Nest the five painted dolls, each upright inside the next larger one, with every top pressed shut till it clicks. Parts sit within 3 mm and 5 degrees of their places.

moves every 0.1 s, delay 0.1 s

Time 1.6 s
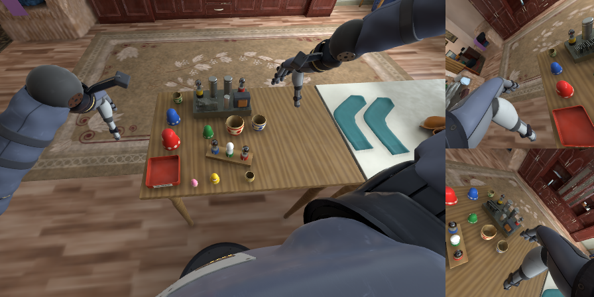C556 R549595372500600500458500591096t515488623i521606624m504606625r487607622l472604602e600496303 L420599345500600500542500409096t515512623i521394624m504394625r487393622l472396602e387583262 E475556

hold
B502500496
B506500485
B511500470
R501501501 L501501502 B517499456
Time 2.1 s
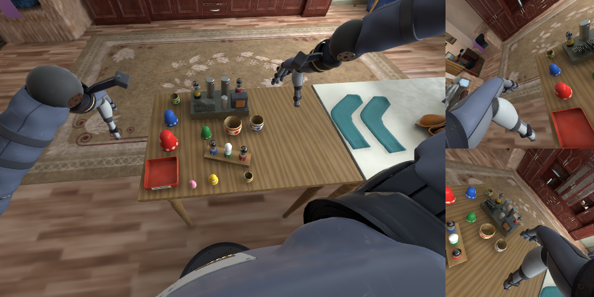C556 R549594373500600500458500591096t515488623i521606624m504606625r487607622l472604602e599497304 L420599345500600500542500409096t515512623i521394624m504394625r487393622l472396602e387583261 E475556

R502501502 B522499445
R502501502 L502500502 B525499437
L501500501 B527498431
R501500499 B529498427
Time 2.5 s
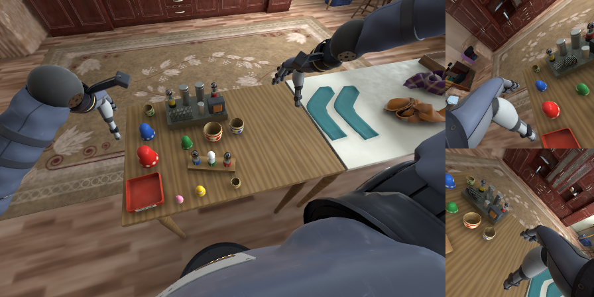C556 R549595372500600500458500591096t515488623i521606624m504606625r487607622l472604602e598496304 L421599345500600500542500409096t515512623i521394624m504394625r487393622l472396602e387583258 E475556

B529498428
B527498432
B524498438
B521499449
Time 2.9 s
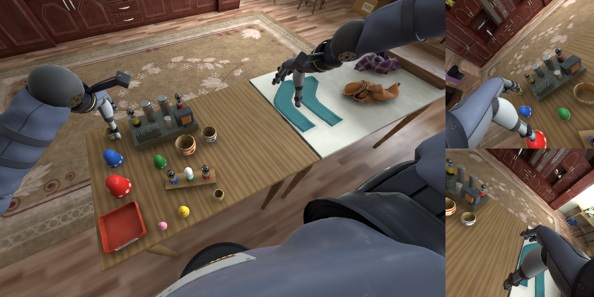C556 R549595372500600500458500591096t515488623i521606624m504606625r487607622l472604602e599496303 L421599345500600500542500409096t515512623i521394624m504394625r487393622l472396602e387583258 E475556

R499499498 B516499461
B511499473
R499499499 B505500487
R498499499 L498499498
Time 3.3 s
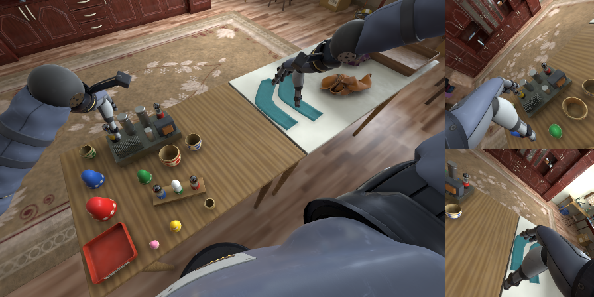C556 R549595372500600500458500591096t515488623i521606624m504606625r487607622l472604602e600496302 L421599345500600500542500409096t515512623i521394624m504394625r487393622l472396602e387583262 E475556

hold
hold
hold
R501500501
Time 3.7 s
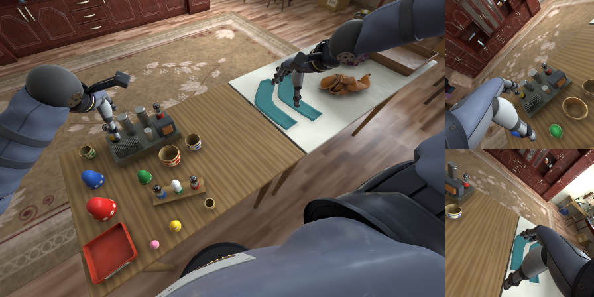C556 R548595372500600500458500591096t515488623i521606624m504606625r487607622l472604602e600497303 L420599345500600500542500409096t515512623i521394624m504394625r487393622l472396602e387583263 E475556

hold
hold
hold
E505499
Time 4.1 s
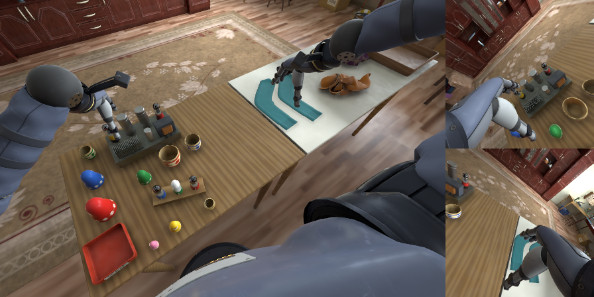C556 R548595372500600500458500591096t515488623i521606624m504606625r487607622l472604602e600497303 L420599345500600500542500409096t515512623i521394624m504394625r487393622l472396602e387583263 E475556

E526496
E558492
E591487
E614484
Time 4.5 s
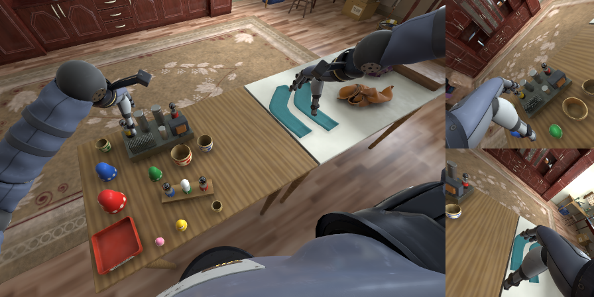C555 R567595364500600500471500596096t515488623i521606624m504606625r487607622l472604602e608497288 L437600355500600500529500404096t515512623i521394624m504394625r487393622l472396602e392584278 E484555

E619483
E605485
E575489
hold
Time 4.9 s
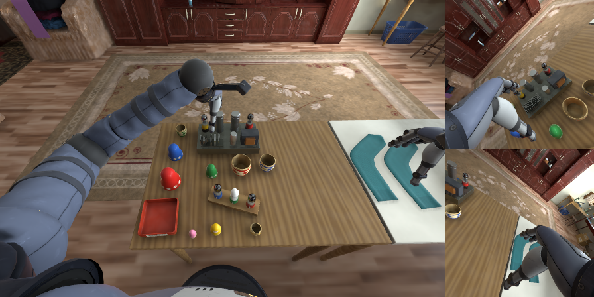C551 R619596316500600500519500598096t515488623i521606624m504606625r487607622l472604602e620498230 L499601370500600500481500402096t515512623i521394624m504394625r487393622l472396602e424585322 E511551

hold
hold
hold
hold
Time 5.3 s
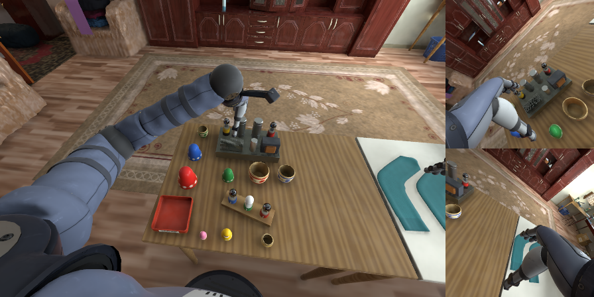C550 R627596304500600500529500596096t515488623i521606624m504606625r487607622l472604602e619498218 L513601369500600500471500404096t515512623i521394624m504394625r487393622l472396602e433585329 E517550

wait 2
Lm500501500
Li498500500m500515500r500508501l500501501
Li496500500m500547485r500538496l502520507
Li495500500m501554465r502563471l505552498
Lm502540454r502552450l507562471
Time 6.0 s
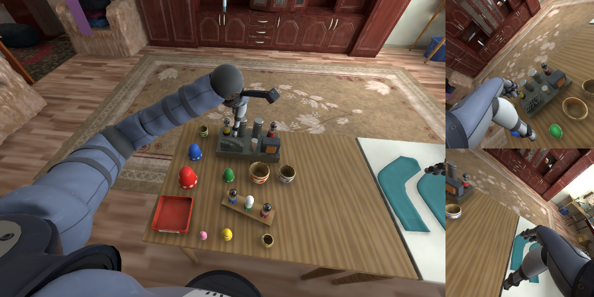C550 R627596304500600500529500596096t515488623i521606624m504606625r487607622l472604602e619498218 L513601369500600500471500404085t515512623i518395624m504429618r487421621l473409608e433585329 E517550

Li498500500m502516466r502524452l505539452
Lr501504474l501512463
Lm501501495l500499484
Ll501500498
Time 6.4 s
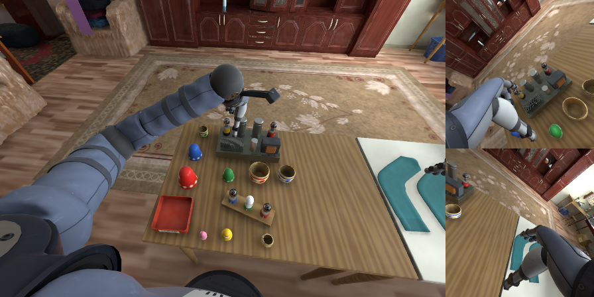C550 R627596304500600500529500596096t515488623i521606624m504606625r487607622l472604602e619498218 L513601369500600500471500404072t515512623i515395624m506456576r490460568l478462563e433585329 E517550

L498502496500504500500t500492501i500508501l501499498
L496506490500511499500t500488502i500511502r500499499
L493511483500516499500t500487501i500512501
L490514478500518499500t500488500i500513500l500500499
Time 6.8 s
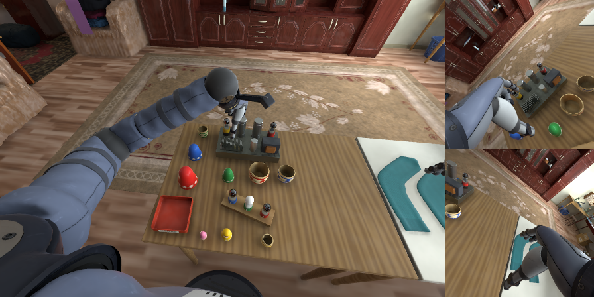C550 R626596304500600500529500596096t515488623i521606624m504606625r487607622l472604602e619498218 L511603366501600500461500408058t515503625i515404625m507456575r490460566l479461560e430586328 E517550

L489516476500518499500t500490500i500511500
L489517475500518499500t500489500i500511500
L489517475500518499500t500489500i500512500
L489516475500518499500t500490500i500512500
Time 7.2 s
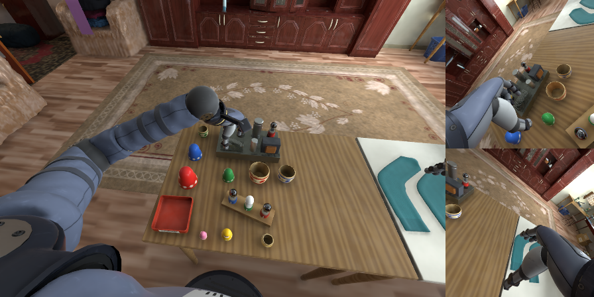C550 R627596304500600500529500596096t515488623i521606624m504606625r487607622l472604602e619498218 L507610355502600500438501422036t515489625i515419626m507456575r490460566l479461560e418589322 E517550

L489516475500518499500t500491500i500511500
L489517475500518499500t500491500i500505500
L489517475500518499500t500499499i500504499
L489516475500518499500t501487497i502516496m500500497r500500498l500500498
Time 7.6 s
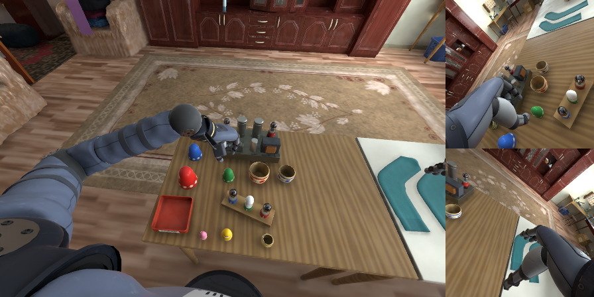C550 R627596304500600500529500596096t515488623i521606624m504606625r487607622l472604602e619498218 L502617344503600500419503442019t515477625i515431626m507456575r490460566l479461560e406590315 E517550

L489516476500518499500t500498500i500502500m500500499r500501500l501500500
L490517475500518499500t501487497i501510497m500500498r500500499l500500499
L490517475500518500500t499503501i498493502m499500501r500500501l500500501
L489517475499518500500t499503501
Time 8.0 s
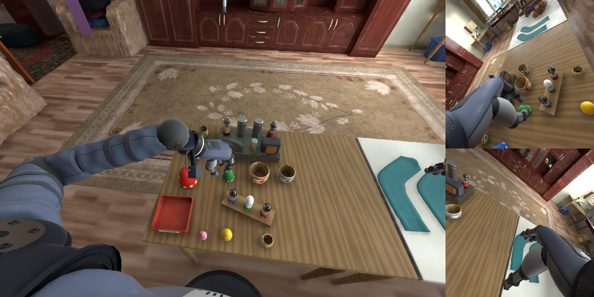C550 R627596304500600500529500596096t515488623i521606624m504606625r487607622l472604602e619498218 L498624333504600500406504466005t516469623i516441623m507456573r490460565l479461559e397589308 E517550

L489516476499517499500i499492502
L489516475500517499500
L489517475500518499500
L490517475500518499500
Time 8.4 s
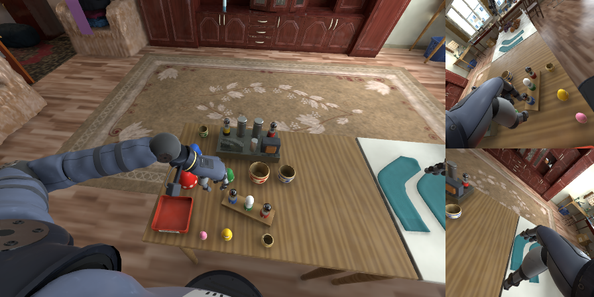C550 R627596304500600500529500596096t515488623i521606624m504606625r487607622l472604602e619498218 L493631322505600499400505492014t515474624i515433625m506456574r490460566l478461559e391587303 E517550

L489517475500518499500
L489516475500518499500
L489516475500518500500
L490516476500518500500
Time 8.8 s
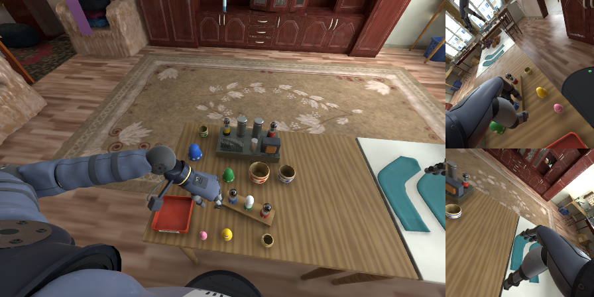C550 R627596304500600500529500596096t515488623i521606624m504606625r487607622l472604602e619498218 L489639311506600498402506519015t515474624i515433625m506456574r490460566l478461559e387585300 E517550

L490516477500518499500
L490515478500518499500
L492513480500518499500
L494510484500518500500
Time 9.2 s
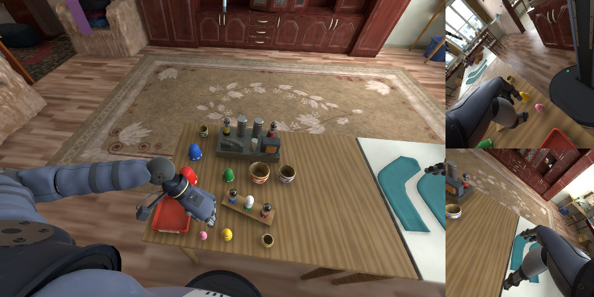C550 R627596304500600500529500596096t515488623i521606624m504606625r487607622l472604602e619498218 L484645301506600497411507545015t515474624i515433625m506456574r490460566l478461559e386586298 E517550

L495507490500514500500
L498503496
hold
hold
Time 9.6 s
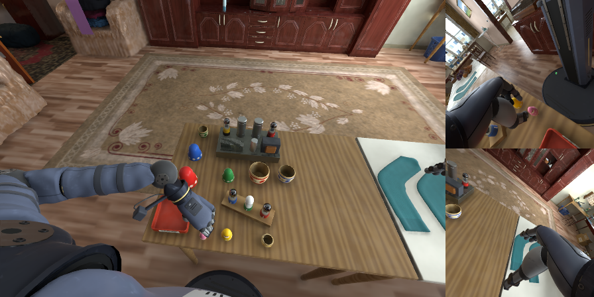C550 R627596304500600500529500596096t515488623i521606624m504606625r487607622l472604602e619498218 L483648298506600496419507559015t515474624i515433625m506456574r490460566l478461559e387588298 E517550

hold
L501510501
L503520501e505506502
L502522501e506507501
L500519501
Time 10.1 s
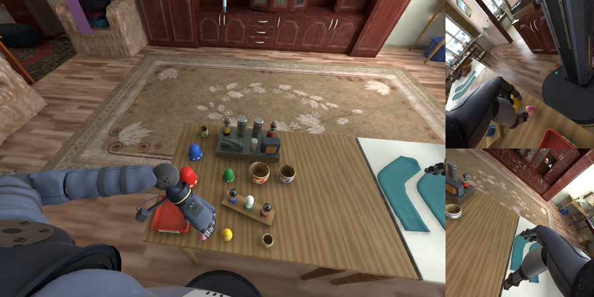C550 R627596304500600500529500596096t515488623i521606624m504606625r487607622l472604602e619498218 L483652298506600496419507558015t515474624i515433625m506456574r490460566l478461559e388589299 E517550

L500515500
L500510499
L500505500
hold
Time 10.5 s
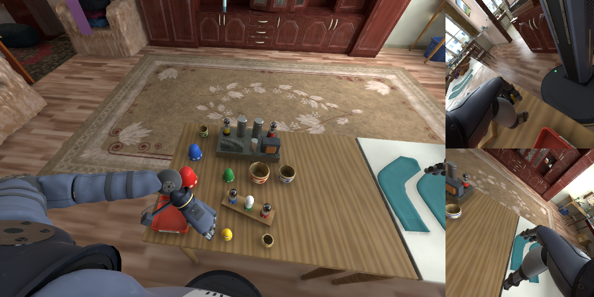C550 R627596304500600500529500596096t515488623i521606624m504606625r487607622l472604602e619498218 L484659298506600496419507558015t515474624i515433625m506456574r490460566l478461559e390592298 E517550

hold
hold
L500490499
L501481502
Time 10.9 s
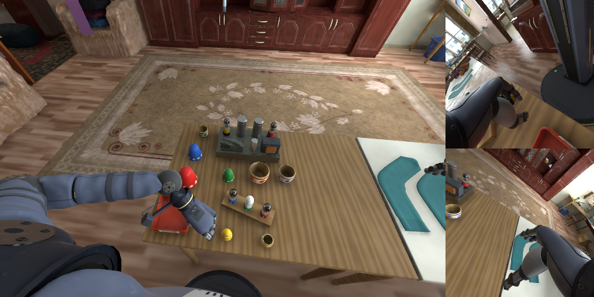C550 R627596304500600500529500596096t515488623i521606624m504606625r487607622l472604602e619498218 L484659298506600496419507558015t515474624i515433625m506456574r490460566l478461559e390592298 E517550

L505477513
L509478523
L511484526
L511490524
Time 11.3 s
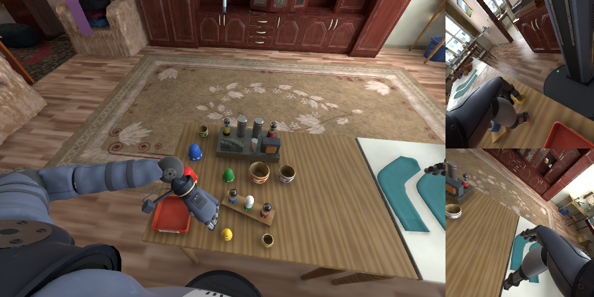C550 R627596304500600500529500596096t515488623i521606624m504606625r487607622l472604602e619498218 L486650305506600496419507558015t515474624i515433625m506456574r490460566l478461559e391590301 E517550

L507495514
hold
L500499500500500500500
hold
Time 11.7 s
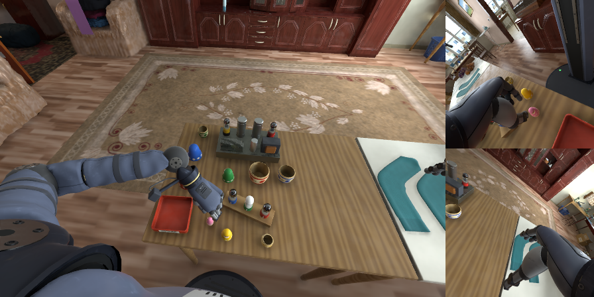C550 R627596304500600500529500596096t515488623i521606624m504606625r487607622l472604602e619498218 L489648309506600496419507558015t515474624i515433625m506456574r490460566l478461559e394591304 E517550

L500502501
L500511501
L499520500
L499522500
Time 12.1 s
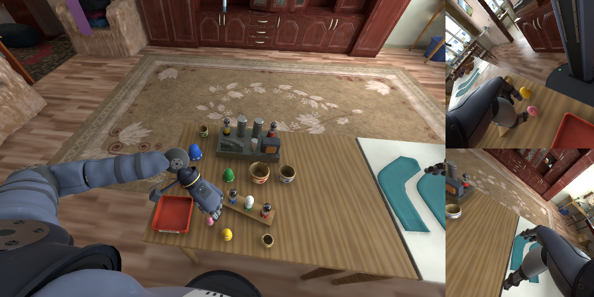C550 R627596304500600500529500596096t515488623i521606624m504606625r487607622l472604602e619498218 L488651310506600496419507558015t515474624i515433625m506456574r490460566l478461559e395592304 E517550

L500520500
L500516500
L500511500
L500505500
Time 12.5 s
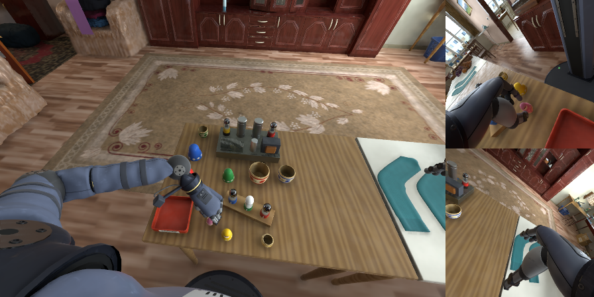C550 R627596304500600500529500596096t515488623i521606624m504606625r487607622l472604602e619498218 L488659310506600496419507559015t515474624i515433625m506456574r490460566l478461559e396595303 E517550

hold
hold
Lt500495500i500504500
Lt500494500i500505500
Li500505500
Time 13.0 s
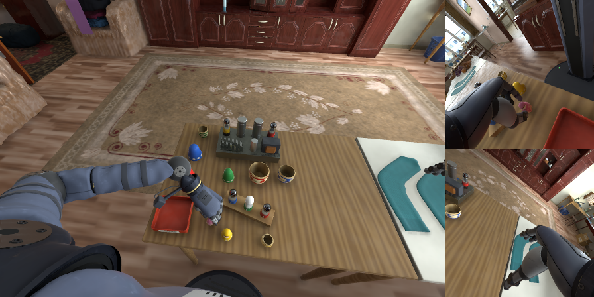C550 R627596304500600500529500596096t515488623i521606624m504606625r487607622l472604602e619498218 L488660310506600496419507558011t515472624i515434626m506456574r490460566l478461559e396595303 E517550

Lt500496500i500506500
Lt500498499i500504499
Lt501494498i501506498m500500497r500500498l501500498
Lr500500497
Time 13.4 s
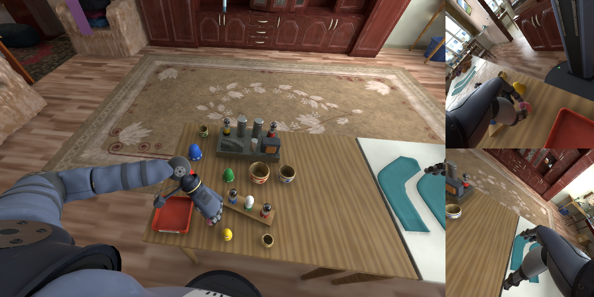C550 R627596304500600500529500596096t515488623i521606624m504606625r487607622l472604602e619498218 L488660310506600496419507558006t515469624i516439626m506456574r490460566l478461559e396595303 E517550

Lt501493499m500500497r500500497l501500497
Lm500500497r500500497
Li500505499m500500497r500500497l500500498
Lm500500497l500500498
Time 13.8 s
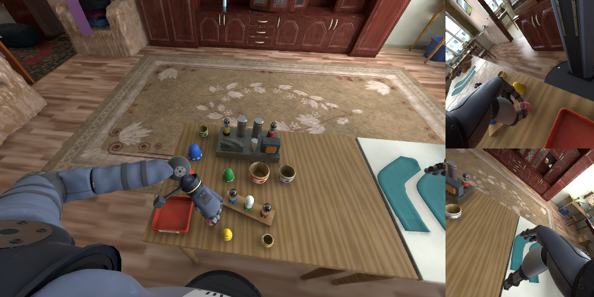C550 R627596304500600500529500596096t515488623i521606624m504606625r487607622l472604602e619498218 L488660310506600496419507558005t515468624i516439625m506456570r490460562l479461556e396595303 E517550

L500499500
L500491500i501506498m500500498r500499499l500499499
L501482499
L506475498
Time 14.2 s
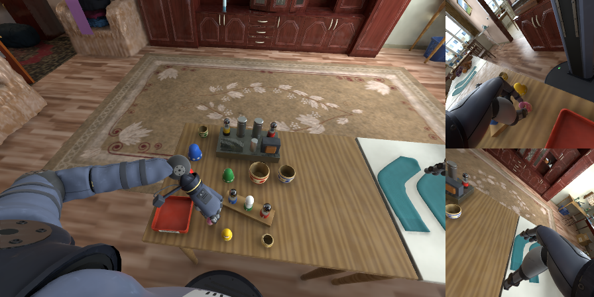C550 R627596304500600500529500596096t515488623i521606624m504606625r487607622l472604602e619498218 L488657310506600496419507558005t515468625i515439625m506456567r490460560l479460554e396595303 E517550

L513471495t500494498r499499499l500500499
L526472491
L538477487
L545486485e536514519
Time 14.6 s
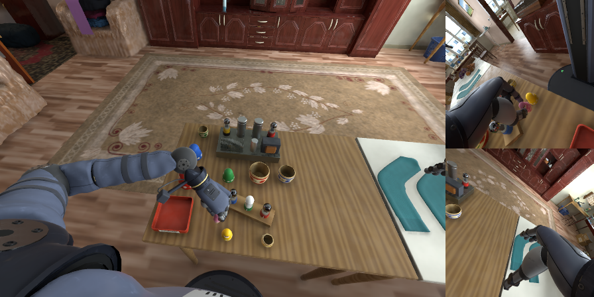C550 R627596304500600500529500596096t515488623i521606624m504606625r487607622l472604602e619498218 L497645307506600496419507559005t515468624i516439625m506456567r490459559l478460553e399594306 E517550

L548495484
L549499484
L548501484
L545501484
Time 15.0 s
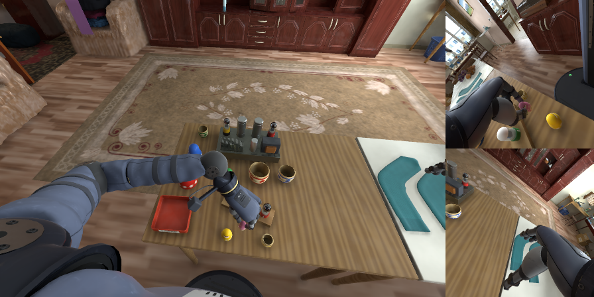C550 R627596304500600500529500596096t515488623i521606624m504606625r487607622l472604602e619498218 L518643300505600496419507559005t515468624i516439625m506456567r490459559l478460553e416601313 E517550

L540501486
L533501488
L526501491
L514500495
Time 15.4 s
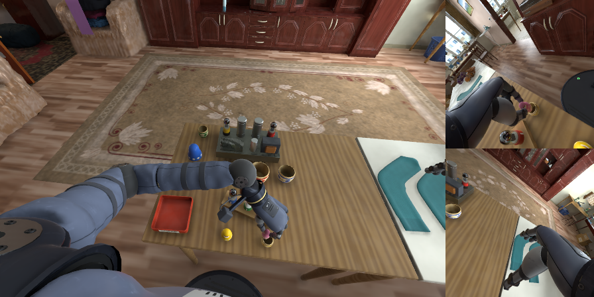C550 R627596304500600500529500596096t515488623i521606624m504606625r487607622l472604602e618498218 L534643294505600496419507559005t515468624i516439625m506456567r490459559l478460553e434606315 E517550

hold
hold
hold
L500500500
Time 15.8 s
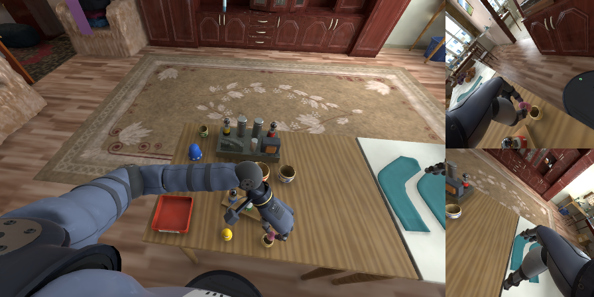C550 R627596304500600500529500596096t515488623i521606624m504606625r487607622l472604602e619498218 L536643294506600496419507559005t515468624i516439625m506456567r490459559l478460553e438607315 E517550

L501504500
L501509500501500502500
L500516500502500503500
L500522500502500503500
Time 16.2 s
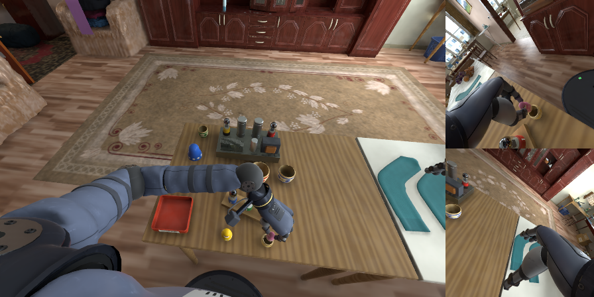C550 R627596304500600500529500596096t515488623i521606624m504606625r487607622l472604602e619498218 L537646294504600497419505559005t515468624i516439625m506456567r490459559l478460553e438607315 E517550

L500523500502500502500
L500519500
L500514500
L500508499
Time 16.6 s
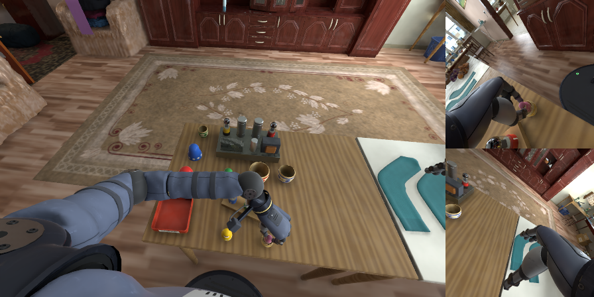C550 R627596304500600500529500596096t515488623i521606624m504606625r487607622l472604602e619498218 L537655294501600499419502559005t515468624i516439625m506456567r490459559l478460553e439609313 E517550

L500504500t500497499i500502499
L500502500t499500500i500501500
Lt500502500i500499500
L499501499t500503500i500497500
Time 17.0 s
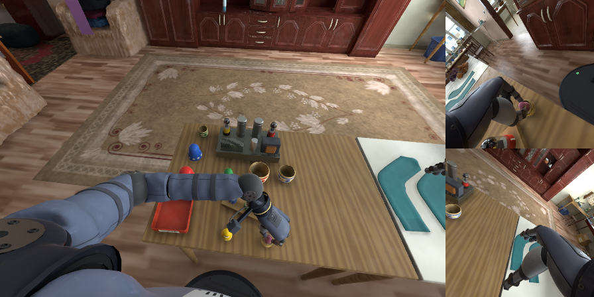C550 R627596304500600500529500596096t515488623i521606624m504606625r487607622l472604602e619498218 L537657294501600499419502559007t514469624i515438625m506456566r490459559l478460553e439610312 E517550

Lt501504500i500496500
L500500500m500500502r500500501l500500501
Lm500501503r500500503l500501503
Lt500502500i500497500m500501503r500500502
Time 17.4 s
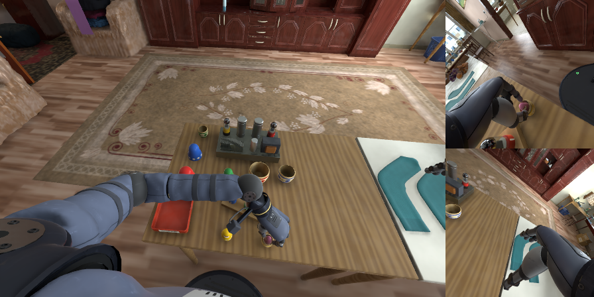C550 R627596304500600500529500596096t515488623i521606624m504606625r487607622l472604602e619498218 L537657294502600499419502559012t515473624i516435625m506456568r490459560l478460554e439610312 E517550

Lt500510501i500488502m500501513r500500502
Lt500523502i501475502m499489537r500500502l501500501
Lt500530500i505470500m498462551l501500502
Lt500529497i507475497m500440540r500500502
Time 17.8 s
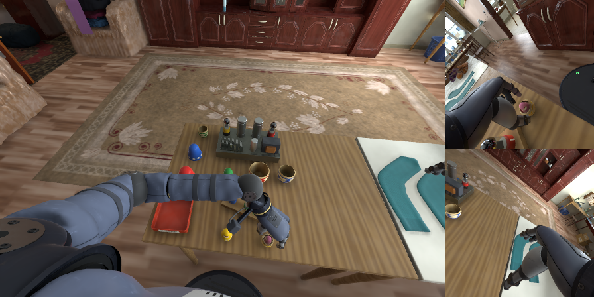C550 R627596304500600500529500596096t515488623i521606624m504606625r487607622l472604602e619498218 L537657294501600499419502559040t515489626i516415628m505453597r490459563l478461557e439610312 E517550

Li506485496m501456518r500500502l500500502
Lm502474502r500500502
Lm501489499
Li501496499r500501501l501500501
